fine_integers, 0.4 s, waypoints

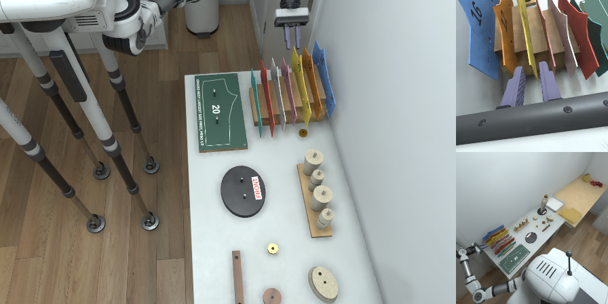R 778 53 146, 0 -85 -53, -100 0 0, 22. Base. Camera 463 -881 1010, 5 52 -85, 100 -9 1
77830,5285,14564,16037,-16088,8928,2225,0,0,0

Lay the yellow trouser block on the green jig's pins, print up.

77831,3340,13200,16122,-16026,8964,2225,-5,4,1
